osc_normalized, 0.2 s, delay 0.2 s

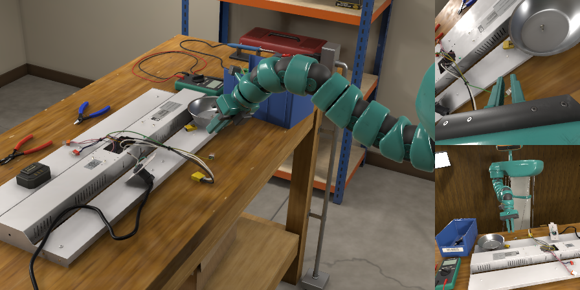R 691 401 71, 45 41 -80, 40 -89 -23, 14. Camera -632 849 808, 82 -29 -49, -31 -95 3

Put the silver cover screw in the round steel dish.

[0.055, -0.106, 0.055, 0.136, 0.141, -0.325, 0.64]
